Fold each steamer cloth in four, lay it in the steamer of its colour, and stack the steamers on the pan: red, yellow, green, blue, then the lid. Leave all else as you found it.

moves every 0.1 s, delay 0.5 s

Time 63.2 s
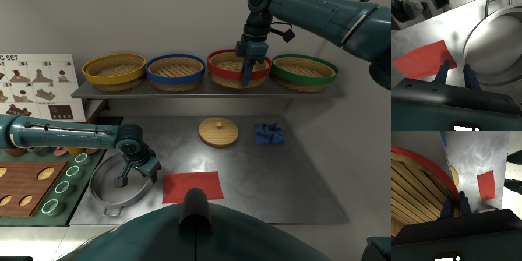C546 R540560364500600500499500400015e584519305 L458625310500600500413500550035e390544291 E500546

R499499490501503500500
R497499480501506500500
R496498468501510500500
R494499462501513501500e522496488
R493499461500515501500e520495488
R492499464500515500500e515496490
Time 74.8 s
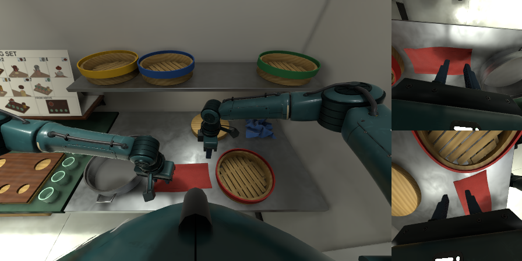C546 R512625339500600500500500400040e577544309 L470627308500599512401498515035e398550296 E500546

R492501503497482502500 L507503500501496499500
R492502502497482501500 L506503500501496500500
R492503503498482501500 L506503500501497500500
R491503503498482502500 L506503500501497499500
R491502502498482502500 L506504500501497499500e507502503
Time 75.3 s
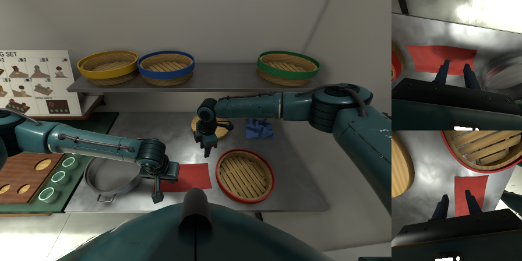C546 R509626340498600496532497405040e573545310 L473628309500599515400499508035e401552298 E500546

R490503502498481501500 L506504501501497500500
R490503502498481501500 L506504502501497500500
R490504501498482502500 L506505501501498500500
R490503501498482502500 L506505501502498500500
R490504501498482501500 L506506502501498500500
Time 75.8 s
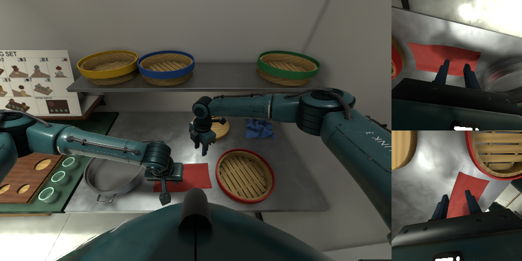C546 R504627342497600491561494421040e568548310 L476630309500599516400500502035e404554299 E500546

R489504501498482501500e481503500 L506506503501498500500
R488505500498482502500e481504500 L505507503501498500500
R488506499498482502500e483506498 L505507503
R487508497498482502500e483507497 L506508504501498500500
R485511496498482503500e480508497 L506508505
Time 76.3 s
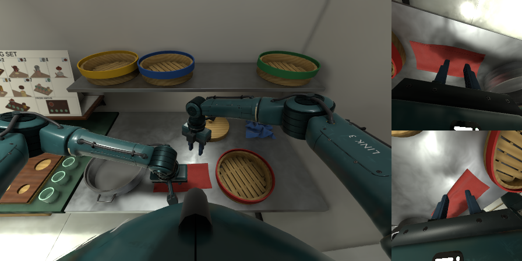C546 R499629342498599486584494446040e561552311 L480633309499598519400500498035e408556301 E500546

R484513494498482503497 L506508504501498500500
R482516492498482503500 L506508504
R482517491498483502500 L505508505502498500500
R485514493498486502500 L504507504
R490510495499489502500 L503505503
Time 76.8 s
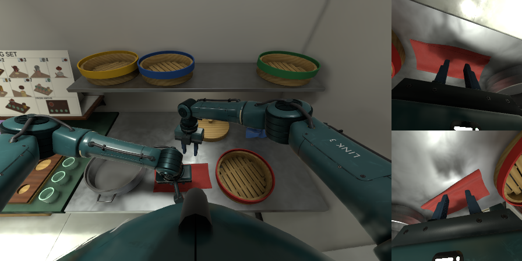C546 R492632342500598482597495476040e552554310 L483637311498598520400500494035e412559302 E500546

R495506497
R498502499500498500500
L500500500
R500500500
L500501500
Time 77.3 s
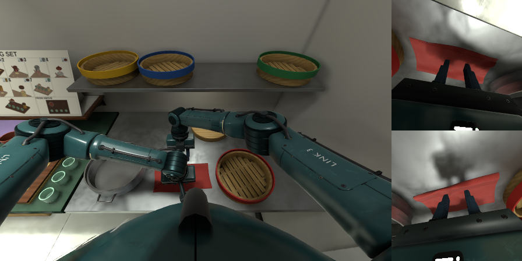C546 R484640338502598478600500505037e540560307 L485641313498597522400500492035e415562303 E500546

R500503500 L500503500
R499507499 L501506500
R499511499 L501510500
R500514499 L501514501
R500515498 L501515500500499499500
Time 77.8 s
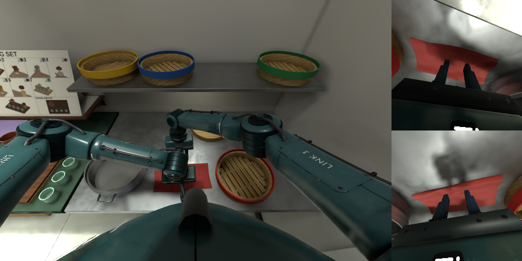C546 R483641338502598478600500509037e538562306 L485641314498597522400500492035e416563303 E500546

R499514498 L501514501
R499512498499500500500 L501512500e504503500
R499509499 L501509500e504502501
R499505499500500500497 L500504501
hold
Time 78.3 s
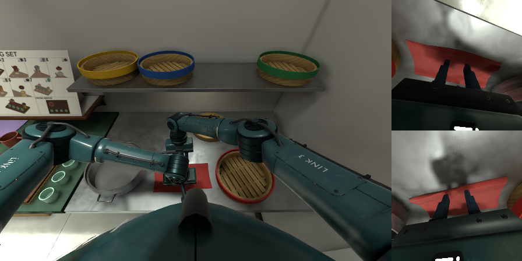C546 R483646337502598478600500508037e536564304 L486646314498597522400500492035e417565302 E500546

hold
hold
hold
hold
R500501500 L500501500
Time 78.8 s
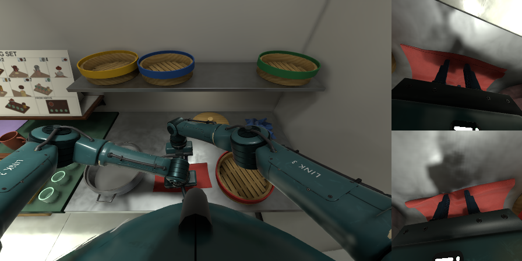C546 R483650336502597477600500509034e533567302 L486650314498597522400501491035e418567302 E500546

R500502499500500500503
R500503499 L500502500
R501503499 L500503501
R500504499500500500497 L500503501
L500503501
L500503501
L500504501
R501503500
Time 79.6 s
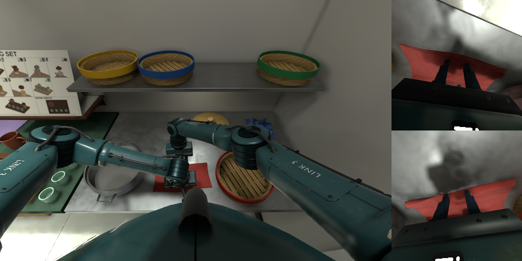C546 R483651336502597478600500508037e533568302 L486650314499597522400501491035e418567302 E500546

L500503500
R501504499499500500495 L500503500500500500493
hold
R501503499
hold
R501503500500501499493 L500502500500500500494
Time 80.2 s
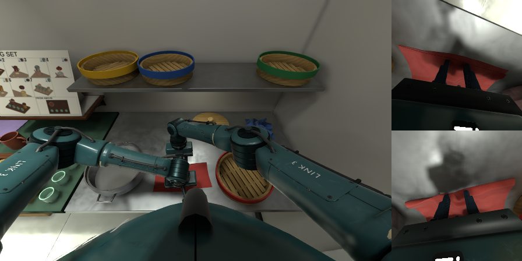C546 R483651337502598478600500509034e533568302 L486651315498597522400500491035e418568302 E500546

hold
R501504500500500500500 L500503500
hold
R501503499500500500494 L499503500499500500494
hold
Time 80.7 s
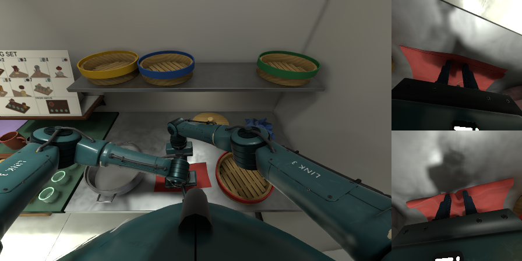C546 R483651336502597477600500509029e533568302 L486651315498597523400500491028e418568302 E500546

R501504500 L499503500500500500500
hold
R501503500500500499494 L499503500500500500494
hold
R501504500
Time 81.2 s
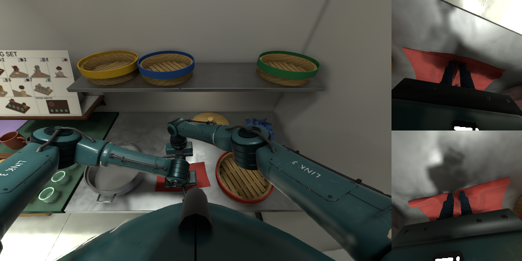C546 R483651336501597478600500508016e533568302 L486651315498597522400500491017e418568302 E500546

hold
R501504500499500500497 L500503500500500500496
R501503500499500500497
L500503499499500500504
R501504500
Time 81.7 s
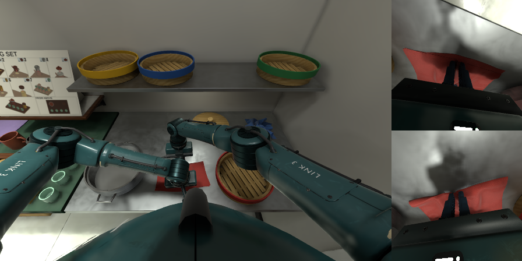C546 R482651336502598478600500508011e533568302 L486651315498597523400501491011e418568302 E500546

L500503500500500500495
hold
hold
hold
hold
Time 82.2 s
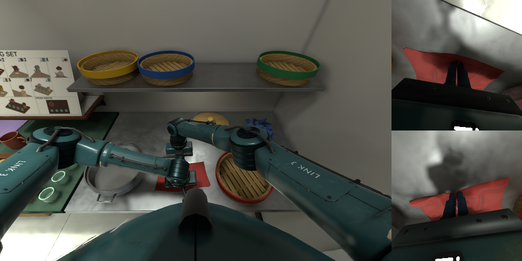C546 R482651336502597477600500508007e532568302 L486651315498597522400500491006e418568302 E500546

hold
R501503500
hold
R501504500
hold
hold
hold
hold
L499504500
hold
L500503499
hold
hold
hold
R501503500
L499504500
hold
R501504499 L500503500
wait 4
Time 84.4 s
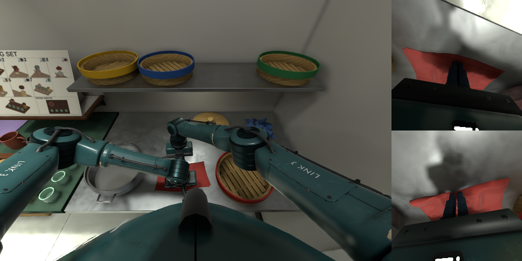C546 R483651336502597477600500508006e532568302 L486651315498597523400501491002e418568302 E500546

hold
hold
R501503500
hold
R500504499
hold
hold
hold
hold
hold
R501503500
hold
R501504499
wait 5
R501503500
